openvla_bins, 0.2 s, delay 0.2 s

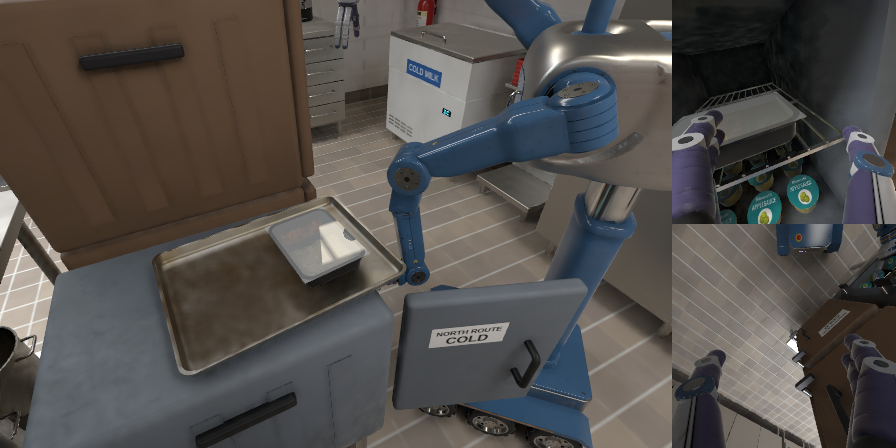R 41 -573 1118, 2 78 63, -34 60 -72, 126, tips 0 -75 146, 12 74 147, -12 74 147. L -11 172 1012, -98 20 -2, -11 -42 90, 126, tips 0 75 145, 12 -74 146, -12 -75 146. Camera 1466, -4 -78 -63

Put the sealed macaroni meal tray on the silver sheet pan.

128 128 128 128 128 128 255 128 128 128 128 128 128 128 128 128 136 122 119 113 132 130 206 128 125 128 128 132 128 128 130 127
